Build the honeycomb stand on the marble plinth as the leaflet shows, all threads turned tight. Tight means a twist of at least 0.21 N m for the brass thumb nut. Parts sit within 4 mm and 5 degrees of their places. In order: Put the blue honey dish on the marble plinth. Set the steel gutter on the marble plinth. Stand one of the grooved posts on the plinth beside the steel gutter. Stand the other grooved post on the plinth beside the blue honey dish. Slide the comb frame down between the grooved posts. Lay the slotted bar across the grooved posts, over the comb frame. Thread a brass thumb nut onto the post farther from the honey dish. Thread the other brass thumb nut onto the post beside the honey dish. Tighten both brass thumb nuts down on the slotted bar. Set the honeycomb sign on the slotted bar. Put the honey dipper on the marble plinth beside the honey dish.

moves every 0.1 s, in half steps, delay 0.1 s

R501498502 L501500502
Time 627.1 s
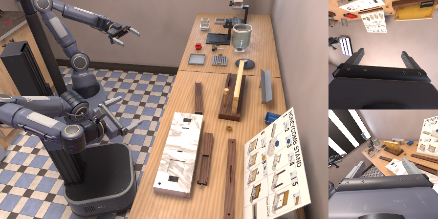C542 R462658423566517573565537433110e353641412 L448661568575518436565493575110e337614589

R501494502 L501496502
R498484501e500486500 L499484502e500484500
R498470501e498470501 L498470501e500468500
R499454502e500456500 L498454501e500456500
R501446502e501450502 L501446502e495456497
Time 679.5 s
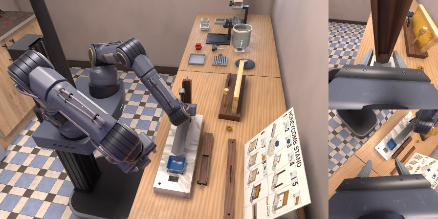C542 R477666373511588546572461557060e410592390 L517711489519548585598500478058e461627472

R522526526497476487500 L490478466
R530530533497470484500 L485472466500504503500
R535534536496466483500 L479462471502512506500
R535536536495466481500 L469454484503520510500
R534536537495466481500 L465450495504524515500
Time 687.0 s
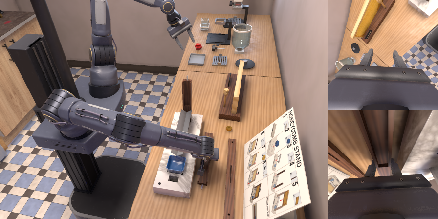C542 R535746435511587547402500522040e464652394 L522666554541591500413539470058e427579550

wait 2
R500490500
R500478500
R498462501
R496452501
R496442498496500501500
R495434494491500502500
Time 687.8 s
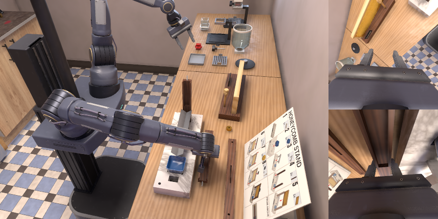C542 R535740435511588547402500522040e463648393 L522666554541591500413539470058e427579550

R490428491483500504500
R484422484475500505500
R481418480470498507500
R478420477465498508500
R478416477462500508500
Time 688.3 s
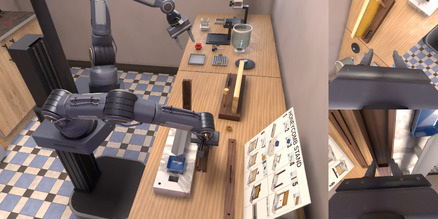C542 R533722431507595532402500522040e460630398 L522666554541591500413539470058e427579550

R478418477461500509500
R480416475462500511500
R478414474461500509500
R477412475462500508500
R477414475462500508500
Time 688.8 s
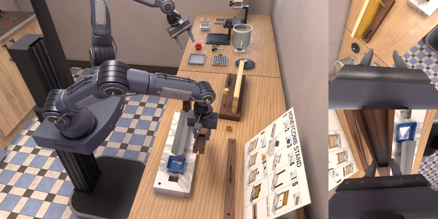C542 R527699425499600495402500522040e455610414 L522666554541591500413539470058e427579550

R478412477461500509500
R477414475461500509500
R470426470461500509500
R461440462461500509500
R449462454462500511500
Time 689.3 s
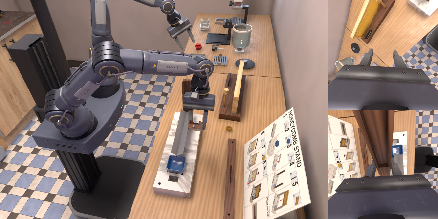C542 R521679418492592462402500522040e451603424 L522666554541591500413539470058e427579550

R444480448462500508500
R441504448462500508500
R443524451462500508500
R446540454462500511500
R450550456462500511500
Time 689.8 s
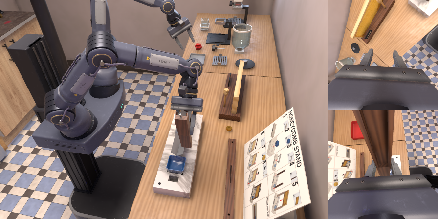C542 R508677406486576436402500521040e448599427 L522666554541591500413539470058e427579550

R456552463465500508500
R459556469467500507500
R470552483475500505500
R482548497484500503500e533536517
R491540508491500502500
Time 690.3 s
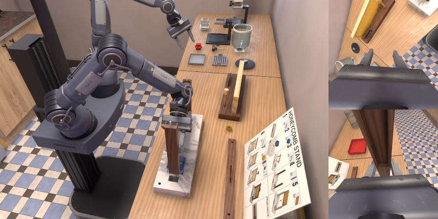C542 R498691398482552417402500521040e454605434 L522666554541591500413539470058e427579550

R495530509
R499518508
R499510506
hold
R497502500
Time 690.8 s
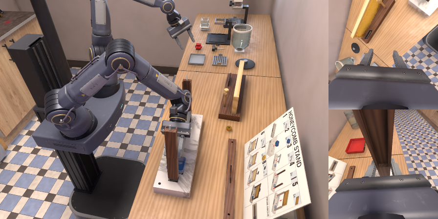C542 R497698400481549415402500522040e459611436 L522666554541591500413539470058e427579550

R497500500
hold
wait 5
R497498497
hold
hold
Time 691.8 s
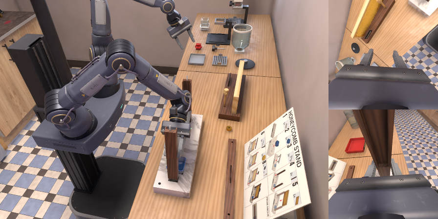C542 R497699400481549415402500521040e459611436 L522666554541591500413539470058e427579550

hold
R497500500
R497502500497500500500
R497506500
R497508500
R497510500
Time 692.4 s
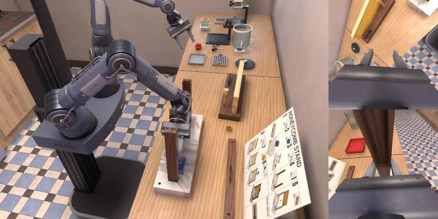C542 R497700399481548414402500521040e459612437 L522666554541591500413539470058e427579550

R497512500
R497512500
R497514500
R497514500
R497518497
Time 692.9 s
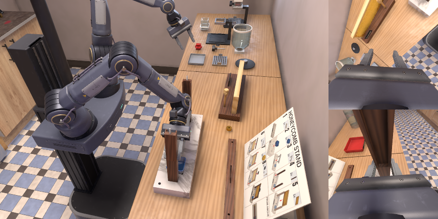C542 R497703400481548414402500521040e461614437 L522666554541591500413539470058e427579550

R499518498
R497520500
R497520500
R497518500
R499516498
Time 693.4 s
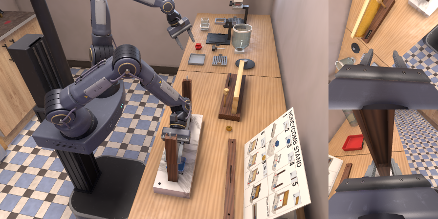C542 R497709400481548414402500522040e463618438 L522666554541591500413539470058e427579550

R499512498
R497508500
R497504500
R497504500
hold
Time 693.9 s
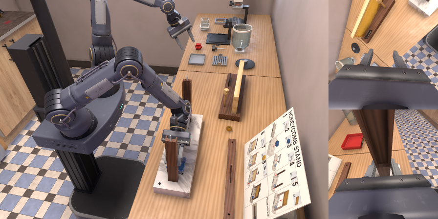C542 R497711400481548414402500522040e464619438 L522666554542591500413539470058e427579550

hold
R497502497502500499518
R497500497
hold
hold
R497498500 L497496500
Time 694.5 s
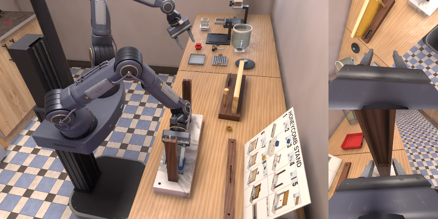C542 R497711399481548414402500522058e464619438 L522666554541591500413539470058e427579549

hold
hold
hold
hold
R499494508 L486510502497502503496
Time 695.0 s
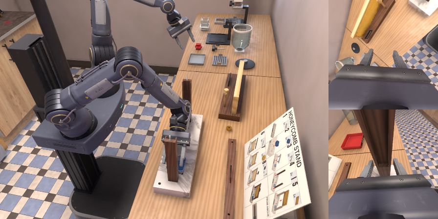C542 R497711399481548414402500522058e464619438 L522666554541591500413539470058e427579550

R501490517 L471524503492502506500
R504482530 L454544507486504512500
R504478536 L441560510483508517500
R489478540503498500500 L431572514480510519500
R468482540507496502500 L425576513478510521500
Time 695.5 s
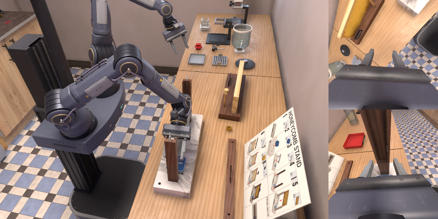C542 R498707406481548414402500521058e463618441 L513677556532594489409528471054e427580553

R441488536511496501500 L418580514477510522500
R422494528514494501500 L421576514477510522500
R412492516515492503500 L431568511480510519500
R415486501518490503500 L442556509484508516500
R433472475518492503500 L460536508491506510500
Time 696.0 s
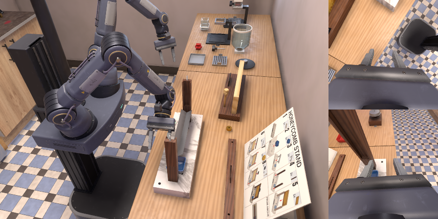C542 R479704413487558420401496514058e452603438 L493697560512594467403504476054e441583552

R451460450517492502500 L474520503494504508500
R465448430517492502500 L487510500
R472442419520490502500
R477438415520490502500 L497498500
R477438415517490502500
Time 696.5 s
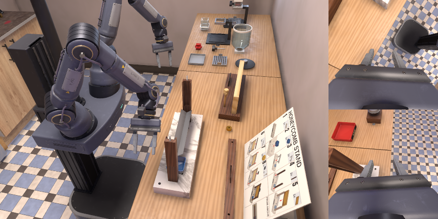C542 R471693399491570429400493506058e436590423 L490701560508593464403500477054e445585553

R478436414515492503500
R479436416518492503500
R480434413518490503500
R478436414517490502500
R479438416517490502500
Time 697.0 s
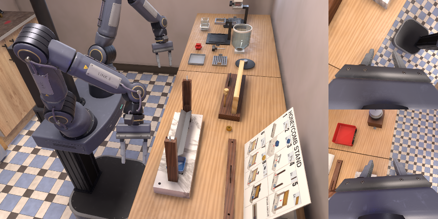C542 R465675374496581441401491495058e404582408 L490700560508593464403500477054e445585553

R479436416517490502500
R478434414517490502500
R479436419517490502500
R482446429514490501500
R485456442511492501500
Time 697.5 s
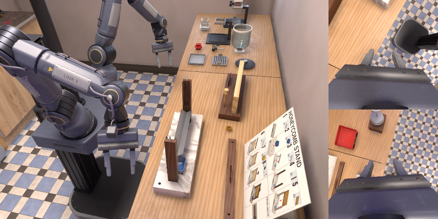C542 R461659353499589454401492486058e391582406 L490700560508593464403500477054e445585553

R488470461507494502500
R491480476504498502500
R495490491
R497496497
hold
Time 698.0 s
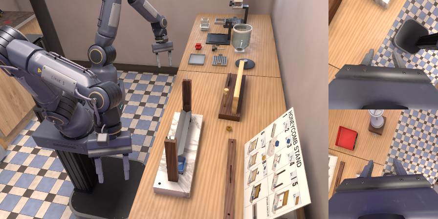C542 R459655347499591458402491483058e391582405 L490700560508593464403500477054e445585553

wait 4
R497500503 L498500501
hold
hold
R498498501
hold
hold
B503505496
B508512488
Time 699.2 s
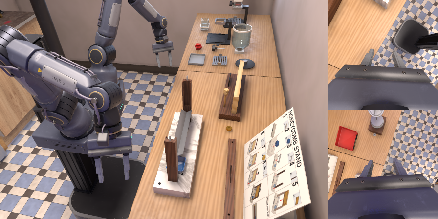C542 R459655348499591458402491483058e391582406 L490700560508593464403500477054e446585553

B514522479
B520531471
B526539463
B531545456
B534549452
